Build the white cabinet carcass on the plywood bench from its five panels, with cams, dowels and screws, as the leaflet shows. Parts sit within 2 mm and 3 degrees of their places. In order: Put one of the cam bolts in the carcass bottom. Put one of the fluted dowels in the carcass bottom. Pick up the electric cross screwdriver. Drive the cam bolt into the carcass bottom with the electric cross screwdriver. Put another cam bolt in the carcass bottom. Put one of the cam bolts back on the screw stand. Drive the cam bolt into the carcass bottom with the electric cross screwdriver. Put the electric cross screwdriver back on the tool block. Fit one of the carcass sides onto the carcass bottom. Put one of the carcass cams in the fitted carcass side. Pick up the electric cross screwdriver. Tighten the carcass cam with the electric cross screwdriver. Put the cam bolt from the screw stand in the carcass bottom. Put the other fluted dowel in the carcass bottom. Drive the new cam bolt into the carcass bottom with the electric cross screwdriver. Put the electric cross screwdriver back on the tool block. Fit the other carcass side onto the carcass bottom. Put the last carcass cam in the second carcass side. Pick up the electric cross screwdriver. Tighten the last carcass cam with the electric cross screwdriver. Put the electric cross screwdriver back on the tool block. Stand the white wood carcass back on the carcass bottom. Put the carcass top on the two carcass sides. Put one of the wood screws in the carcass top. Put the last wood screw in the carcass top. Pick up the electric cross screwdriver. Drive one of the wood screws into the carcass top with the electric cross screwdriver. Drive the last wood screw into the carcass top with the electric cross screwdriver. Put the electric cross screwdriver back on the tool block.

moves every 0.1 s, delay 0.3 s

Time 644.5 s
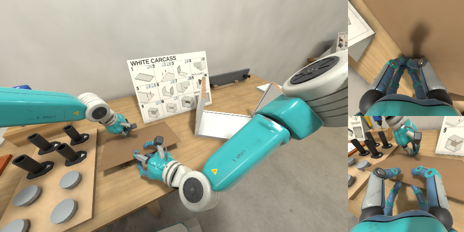C541 R474589298426533558557577528035t500476623i524500622m500524622r477500623e565525291 L447603335510593536552526419000t500504621i505500624m500495623r495500623e417512261 E485542

Lt500482485i469500471m500531472r531500472
Lt500488490i476500481m500523481r524500481
Rt500506500i496500500m500496500r505500500 Lt500494495i485500490m500515489r515500490
Lt500501500i495500498m500504497r504500498
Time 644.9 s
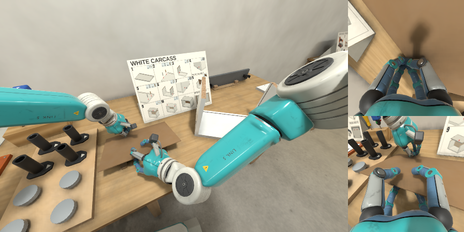C541 R472590300426533558557577528036t500475623i525500623m500525623r476500623e563526290 L447603335510593536552526419000t500504621i505500624m500495623r495500624e417512261 E485542

Rt500506500i495500500m500496500r505500500 Lt500500499i495500497
Rt500506500i495500500m500495500r505500500 Li495500497
Rt500506500i495500500r505500500 Lt500482487i471500476m500529476r528500477
Rt500506500i495500500m500495500r505500500 Lt500470473i458500449m500542450r541500450
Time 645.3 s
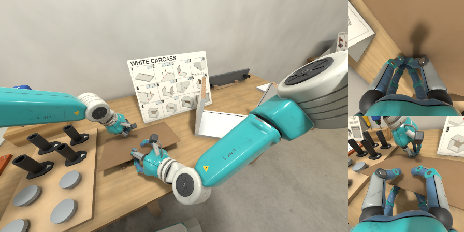C541 R472590300426533558557577528030t500479623i522500623m500523623r478500623e563525290 L447603335510593536552526419000t500507621i506500624m500493623r494500624e417512261 E485542

Rt500506500i495500500m500495500 Lt500466464i457500434m500544435r543500434
Rt500506499i495500500m500495500r500500499 Lt500467466i457500435m500543437r543500435
Rt500506499i495500500m500495500 Lm500543438r543500436
Rt500505500i495500500m500495500r499500500
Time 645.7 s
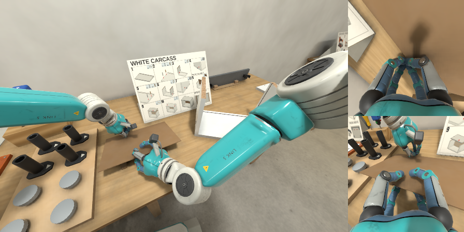C541 R472590300426533558557577528019t500486624i517500623m500518623r483500624e563526290 L447603335510593536552526419000t500505620i505500623m500494622r495500623e417512260 E485542

Rt500504500i495500500m500500499 Lm500544438
Ri495500500m500501499 Li456500435
Rt500499500i494500500 Lt500471473i458500447m500542449r542500447
Ri494500500 Lt500475479i461500457m500538459r539500458
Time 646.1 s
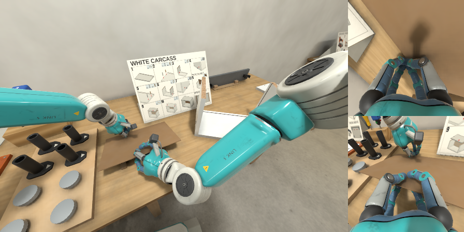C541 R472590300426534558557577528007t500493623i512500623m500514624r484500623e563526290 L447603335510593536552526419000t500504619i504500623m500495622r496500623e417512260 E485542

Rt500502499i496500498m500498499r503500499 Lt500480485i466500468m500533470r534500468
Rt500517490i478500484m500478488r522500488 Lt500485490i473500478m500527479r527500478
Rt500527478i465500465m500464471r536500471 Lt500491494i481500486m500518487r519500486
Rt500529474i462500459m500463466r536500467 Lt500498498i491500494m500509494r509500494
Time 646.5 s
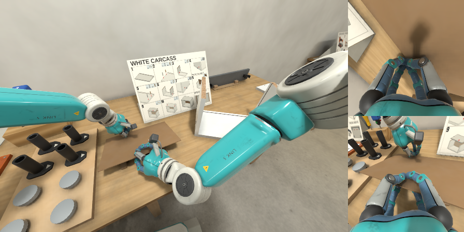C541 R472590300426533558557577528009t500493624i508500625m500515623r483500623e563526290 L447603335510593536552526418000t500504619i505500623m500495622r495500623e417512260 E485542

Rt500529474i463500460m500466468r532500470 Lt500501500i496500498m500504498r504500498
Ri464500461r532500471 Li495500497m500504497
Lt500500499i495500497m500505497
hold
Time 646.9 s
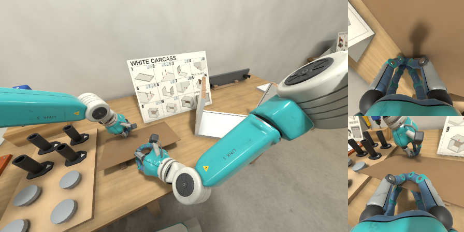C541 R472590300426534558557577528001t500495623i506500623m500510621r490500621e563526290 L447603335510593536552526418000t500506620i506500623m500493623r494500623e417512260 E485542

Lt500499499
L500497498t500501500i496500498m500504498r503500498
L500489497t500515504i513500503m500488503r486500503
L499478496t500541505i541500504m500460504r458500504
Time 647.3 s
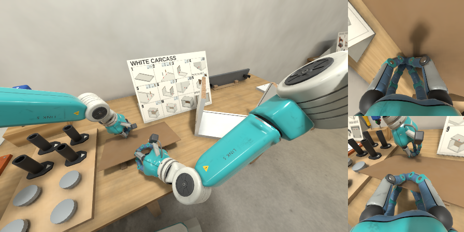C541 R472590300426534558557577528001t500495622i506500622m500510621r490500621e563525290 L447603335510593536552526419002t500508620i507500624m500492623r494500623e417512260 E485542

L496465493499500499500t500553501i555500500m500445500r443500500
L493457489498499497500t500541498i546500497m500453497
L486455483497498494500i527500495m500473495r473500495
R500496499 L480457477496498491500t500506499i511500497r490500497
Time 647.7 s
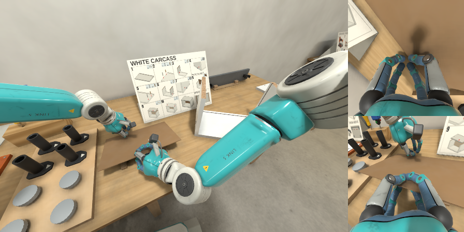C541 R472590300426534558557577528001t500495622i506500622m500510621r490500621e563525290 L447599334510593536552526419028t500523624i518500626m500481626r482500626e412509261 E485542

R499489499t500529474m501467469r532499472 L475459473494498489500m500497499
R500479500499500500500 L474460472494498489500i501500499r500500499
R503466502496501501500t500532469i461500454m501463463r535499466 L474460473494498489500t500499500i500500499m500501500
R507456505492504503500t500534464i459500447m501461456r537499460e514476522 L475461473493498489500
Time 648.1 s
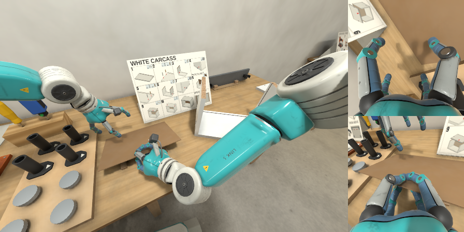C541 R472590300426534558557577528001t500495622i506500622m500510621r490500621e563525290 L441580327516593533555519419113t500563622i562500624m500437623r437500624e394498257 E485542

R512451509485508505500t500536458i459500439m500460449r539500453 L474460473493498489500
R517451512478512507500 L474460472493498489500m500501500r501500500
R520453515475515508500 L474461472493498490500i499500500m500501500
R522455516473517509500t501536459r539499454 L475461473493498490500
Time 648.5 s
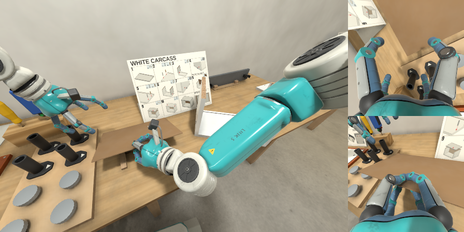C541 R473577301427537557556580521001t500495622i506500622m500510621r490500620e567518297 L430563315530592525559503420112t500562623i563500623m500437623r437500623e377487245 E485542

R524457517471520510500 L475461474492498490500t500499500
R526459519470523510500 L474460473492498490500
R528464520470525509500 L474461473492499490500
R530467522469528509500 L474461473492499490500
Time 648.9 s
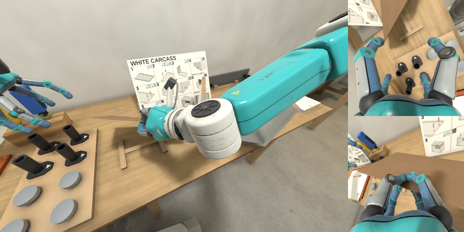C541 R481557308434551556547585478001t500496622i506500622m500510621r491500620e579506305 L419546303544588518561486422111t500562623i562500623m500438623r438500623e366478230 E485542

R531468523470530508500 L475462474492498491500
R532467524472532507500 L477464475492498492500
R532466523474534507500t501536459i459500438r539499455 L482472481494499493500
R531465523475535506500 L488482487496500495500
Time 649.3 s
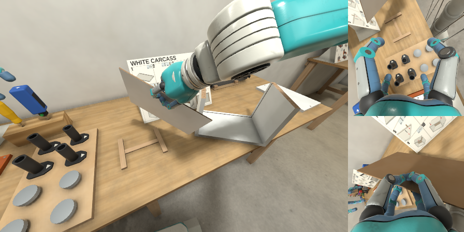C541 R494542317447568550518567428001t500496622i506500622m500510621r491500620e592495307 L408530291556582508559468426110t500561623i562500623m500438623r438500623e361470217 E485542

R529464524477536504500 L494491493
R528463524479536503500
R527461523481537503500
R526460522483536502500t501536459i459500437m501460450r539499456 L501499500
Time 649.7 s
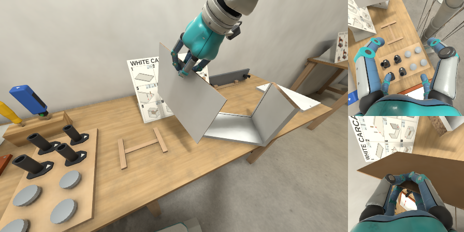C541 R508528328463583542470532410000t500496622i506500622m500509621r491500620e600485308 L400518282564577503556455430110t500561623i562500623m500438623r438500623e360464209 E485542

R527461519486534500500
R530463517488532499500
R535470513491528499500
R541476511492526498500
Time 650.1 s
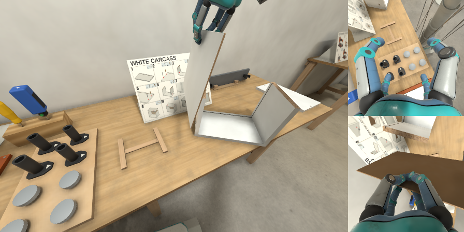C541 R520512338481593532425507434000t500496622i506500622m500509621r491500620e601475309 L399517282564576502556455430110t500561623i562500623m500438623r438500623e360464209 E485542

R544485512492529497500t501536459i459500436m501460450r538499457
R544492517493535496500e509482495
R541498520494539494500e505479496
R540499522495542493500e497479500
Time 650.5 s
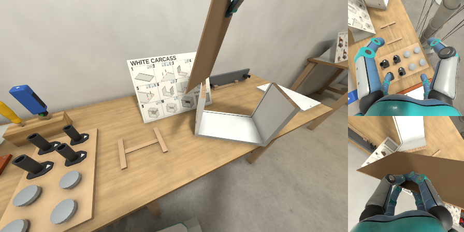C541 R535500344495597522404501472000t500496622i506500622m500510621r491500620e604467308 L399517282564576502556455430110t500561623i562500623m500438623r438500623e360464209 E485542

R539499523496543491500e491480502
R537498523499541490500t501536459i459500435m501460450r538499458e488479503
R533502520500537490500t501536459m501460450r538499458e486486504
R527504516501531491500t501536459m501460451r538499458
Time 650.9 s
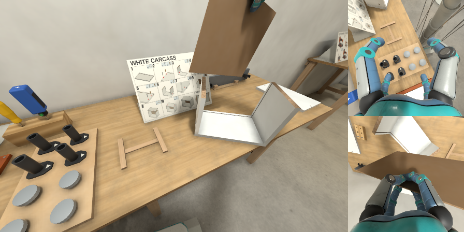C541 R554498353513599510405509529000t500496622i506500622m500510621r491500620e606459307 L400517282564576502556455431110t500561623i562500623m500438623r438500623e360464209 E485542

R518508510501520494500t501536459m501460450r538499458
R509509504501509497500t501536459i459500434m501460450r538499458
R504505500501503499500t501536459m501460451r538499459
R501500499t501536459m501460451r538499459
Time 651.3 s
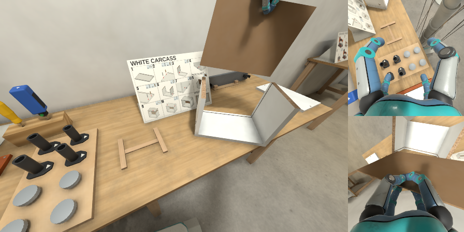C541 R569500362530595497437521575000t500496622i506500622m500510621r491500620e600454308 L400517282564577502556455430110t500561623i562500623m500438623r438500623e360464209 E485542

Rt501536459m501460451r538499459
Rt501536459m501460451r538499459
Rt501536459i459500433m501460451r538499459
R500499499501499500500t501536459m501460451r538499460
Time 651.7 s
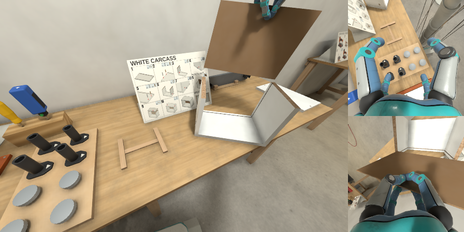C541 R571503364532595495445522580000t500496622i506500622m500510621r491500620e599455309 L400517282564576502556455430110t500561623i562500623m500438623r438500623e360464209 E485542

R499501499t501536459m501460451r538499460
R499502500502499501500t501536459m501460451r538499460
R499503500503498501500t501536459i459500432m501460451r538499460
R500502500t501536459m502460451r538499460
R500501499502499500500t501536459m502460452r538499461
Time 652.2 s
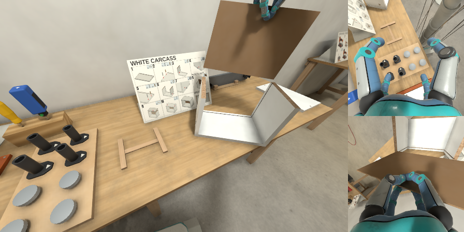C541 R571503364532595497444522580000t500496622i506500622m500510621r491500620e599455309 L399517282564576502556455430110t500561623i562500623m500438623r438500623e360464209 E485542

Rt501536459m502460452r538499461
Rt501536459m502460452r538499461
Rt501536459m502460452r538499461
Rt501536459i460500431m502460452r538499461
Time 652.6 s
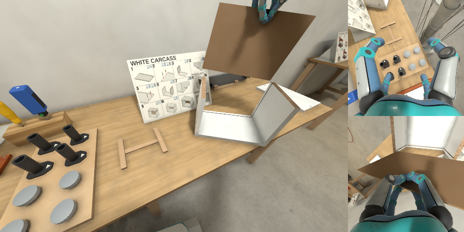C541 R571505364531595500442519580000t500496622i506500622m500510621r491500621e601456309 L400517282564576502556455430110t500561623i562500623m500438623r438500623e360464209 E485542

R501499499t501536459m502460452r538499461
R504501499t501536459m502460452r538499461
R507504498t501536458m502460452r537499461
R507507498500500499500t501536458i460500430m502460452r537499461
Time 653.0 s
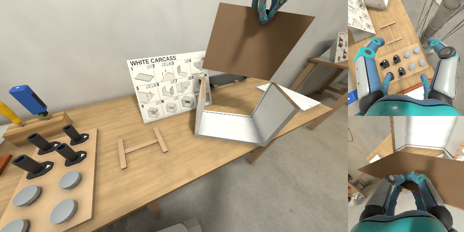C541 R571505364531595501442518580000t500496622i506500622m500510621r491500621e601456308 L400517282564576502556455430110t500561623i562500623m500438623r438500623e360464209 E485542

R505509498t501536458m502460452r537499461
R502509498t501536458m502460452r537499462
R501507499t501536459m502460453r537499462
R501502502t501536459m502460453r537499463
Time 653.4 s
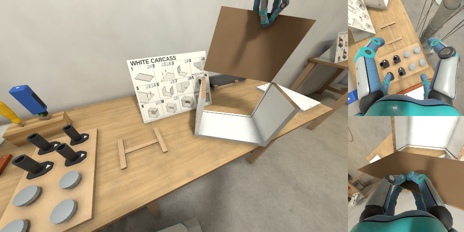C541 R573507364532595501442519580000t500496622i506500622m500510621r491500621e602457308 L400517282564577502556455430110t500561623i562500623m500438623r438500623e360464209 E485542

R500499504500500499500t501536459m502460453r537499463
R499498500t502536459m502460453r537499463
R499498494500500499500t502536459i460500429m502460453r537498463
R499498492500500499500t502536459m502460453r537498463
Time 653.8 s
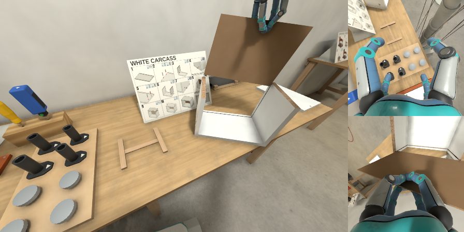C541 R573511365532595501442519580000t500496622i506500622m500510621r491500621e603459308 L400517282564576502556455430110t500561623i562500623m500438623r438500623e360464209 E485542

R499498493500500499500t502536459m502460453r537498463
R500498498t502536458m502460453r537498463
R501498503500501499500t502536458i460500428m502460453r537498463
R502498506500500498500t502536458m502460453r537498463
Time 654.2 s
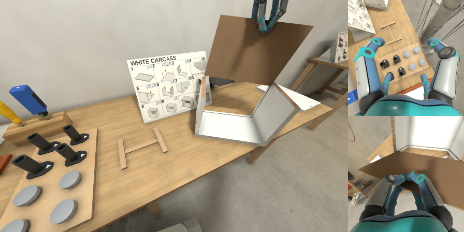C541 R573511364534594501443520579000t500496622i506500622m500510621r491500621e602459308 L400517282564576502556455430110t500561623i562500623m500438623r438500623e360464209 E485542

R502498505t502536458m502460453r537498464
R500498499500500499500t502536458m502460453r537498464
R499498494500500499500t502536458m502460453r537498464
R499498493500500499500t502536458m502460453r537498464
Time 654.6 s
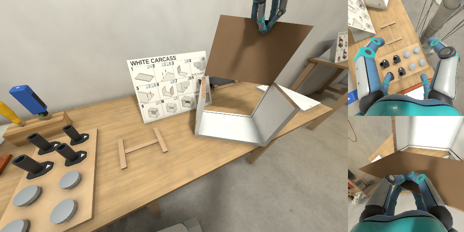C541 R573511365536593500444521580000t500496622i506500622m500510621r491500621e601459309 L400517282564576502556455430110t500561623i562500623m500438623r438500623e360464209 E485542

R499498494500500499500t502536458i461500427m502460453r537498464
R500498498500500499500t502536458m502460453r537498464
R501498503500500499500t502536459m502460454r536498465
R501498505499500498500t502536459m502460454r536498465
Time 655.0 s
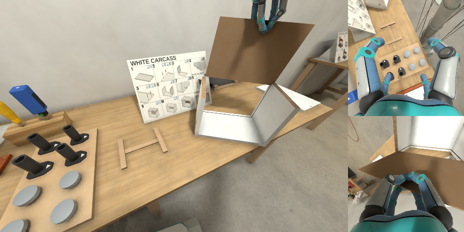C541 R573511364537593500444523580000t500496622i506500622m500510621r491500621e601459309 L400517282564576502556455430110t500561623i562500623m500438623r438500623e360464209 E485542

R501498504t502536459m502460454r536498465
R500499500t502536458m502460454r536498465
R500499495500500499500t502536458m502460454r536498465
Rt502536458m502460454r536498465
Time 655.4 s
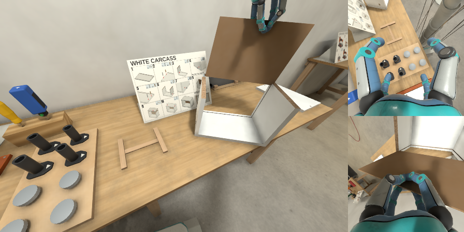C541 R573511365539592500444524579000t500496622i506500622m500510621r491500621e600459309 L400517282564576502556455430110t500561623i562500623m500438623r438500623e360464209 E485542

Rt502536458i461500426m502460454r536498465
Rt502536458m502460454r536498465
R500498499500500499500t502536459m502460455r536498466
R500499498t502536459m502460455r536498466
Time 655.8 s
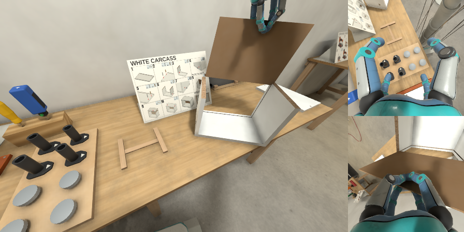C541 R573511364540592499444525579000t500496622i506500622m500509621r491500621e599459310 L400517282564576502556455430110t500561623i562500623m500438623r438500623e360464209 E485542

R500501495t502536458m502460455r536498466
R500503494501500499500t502536458m502460455r536498466
R501502498t502536458m502460455r536498466
R502500503500501499500t502536459m502460456r536498466
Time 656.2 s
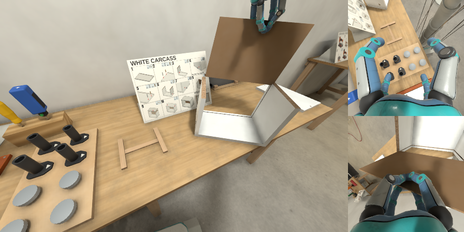C541 R573511364540591499444525579000t500496622i506500622m500509621r491500621e599459309 L400517282564576502556455430110t500561623i562500623m500438623r438500623e360464209 E485542

R501499505499502499500t502536458m503460455r536498466
R501498504t502536458i461500425m503460455r536498466
R501498499t502536458m503460455r536498466
R500498495501499499500t502536458m503460455r536498466
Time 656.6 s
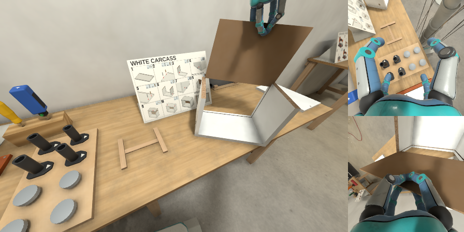C541 R573513364541591500445525580000t500496622i506500622m500509621r491500621e600460310 L400517282564576502556455430110t500561623i562500623m500438623r438500623e360464209 E485542

R500498493t502536458m503460456r536498466
R500499494500499499500t502536458m503460456r536498466
R500499498t502536458m503460456r535498466
R501499503t502536458m503460456r535498466
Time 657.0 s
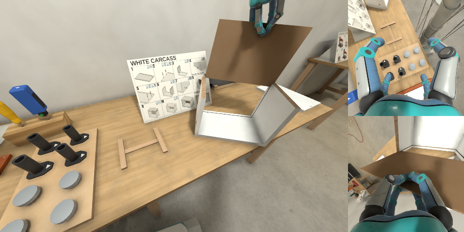C541 R573513364542591499446525580000t500496622i506500622m500509621r491500621e599460310 L400517282564576502556455430110t500561623i562500623m500438623r438500623e360464209 E485542

R502499505500502500500t502536458m503461456r535498467
R502498504t502536458m503460456r535498467
R501498499500500499500t502536458m503460456r535498467
R500498495t502536458m503460456r535498467
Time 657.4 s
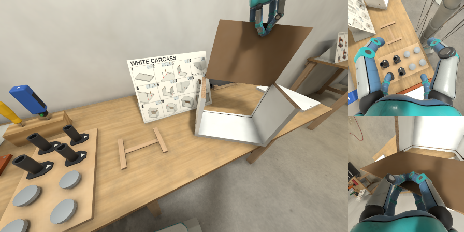C541 R573513364542591500445526580000t500496622i506500622m500509621r491500621e599460310 L400517282564576502556455430110t500561623i562500623m500438623r438500623e360464209 E485542

R499499493500499499500t502536458m503461456r535498467
R499499493500499499500t502536458m503461456r535498467
R501499498t502536458m503461457r535498467
R502498503500501499500t502536458m503461457r535498467e496497501
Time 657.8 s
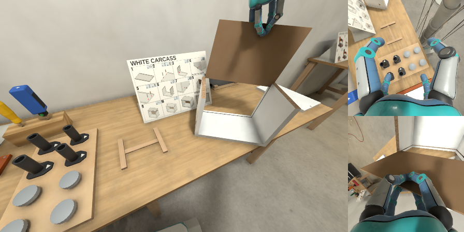C541 R573513364542591499446526580000t500496622i506500622m500509621r491500621e599460310 L400517282564576502556455430110t500561623i562500623m500438623r438500623e360464209 E485542

R501499505t502536458m503461457r535498467
R501499504500501499500t502536458m503461457r535498467
R501499499t502536458m503461457r535498467
R500498495500499499500t502536458m503461457r535498468
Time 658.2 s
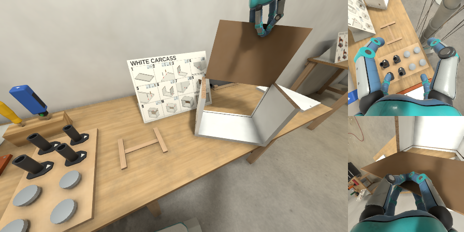C541 R573513364543590500446526580000t500496622i506500622m500509621r491500621e599460310 L400517282564576502556455430110t500561623i562500623m500438623r438500623e360464209 E485542

R500498493t502536458m503461457r535498468
R500499493500499499500t502536458m503461457r535498468
R501499498t502536458m503461457r535498468
R502499503t502536458m503461457r535498468
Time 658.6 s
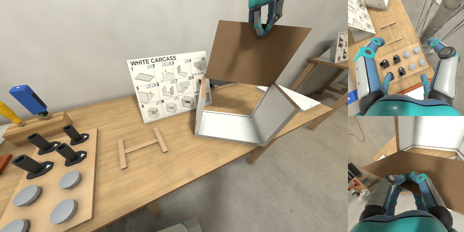C541 R573513364543590499446526580000t500496622i506500622m500509621r491500621e598460310 L400517282564576502556455430110t500561623i562500623m500438623r438500623e360464209 E485542

R502499505499502499500t502536458m503461458r535498468
R501499504t502536458m503461458r535498468
R500498499t502536458m503461458r535498468
R500499495501499499500t502536458m503461458r535498468
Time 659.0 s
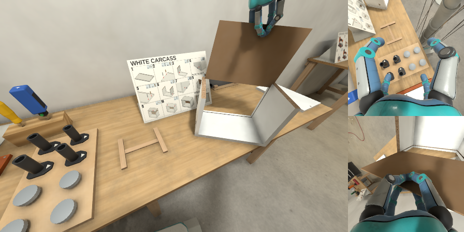C541 R573513364543590500445526580000t500496622i506500622m500509621r491500621e599460310 L400517282564576502556455430110t500561623i562500623m500438623r438500623e360464209 E485542

R501500495t502536458m503461458r535498468
R501501497t502536458m503461458r535498468
Rt502536458m503461458r535498468
Rt502536458m503461458r535498468
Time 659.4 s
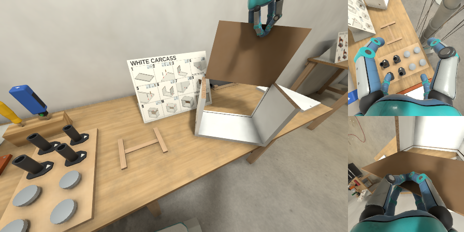C541 R573514364544590499447527580000t500496622i506500622m500509621r491500621e598460310 L400517282564576502556455430110t500561623i562500623m500438623r438500623e360464209 E485542

Rt502536458m503461458r535498468
Rt502536458m503461458r535498468
R500499499t502536458m504461458r535498468
R500499499499500499500t502536458m504461458r534498468
